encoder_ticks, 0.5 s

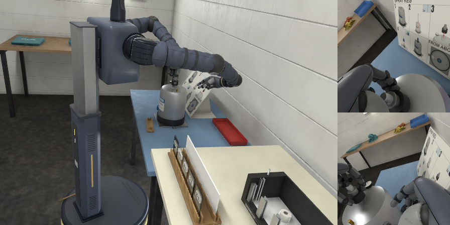R joints 84 24 -118 48 -3 76 138, 553 -81 992, -73 46 -50, 54 84 0, 16, tips 15 25 124, 16 68 126, 6 44 74, -10 40 66, -21 39 60. L joints 99 8 -110 107 76 -102 152, 458 39 991, 0 0 -100, -58 -81 0, 36, tips 16 -19 124, 24 -70 126, 6 -71 125, -10 -40 66, -21 -39 59. Torso joints 749. Base. Camera -511 -1206 1502, 55 72 -42, 82 -56 10
3003,2326,708,2591,2016,2916,3620,16,15,25,124,16,68,126,6,44,74,-10,40,66,-21,39,60,3172,2144,796,3263,2908,885,3778,36,16,-19,124,24,-70,126,6,-71,125,-10,-40,66,-21,-39,59,749,0,0,2048

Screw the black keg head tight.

3001,2325,708,2588,2016,2917,3618,15,15,25,124,16,67,125,6,44,74,-10,40,66,-21,39,59,3242,2312,701,3460,2619,1232,3291,19,16,-43,119,22,-58,123,6,-61,122,-10,-40,61,-20,-40,54,751,0,0,2048
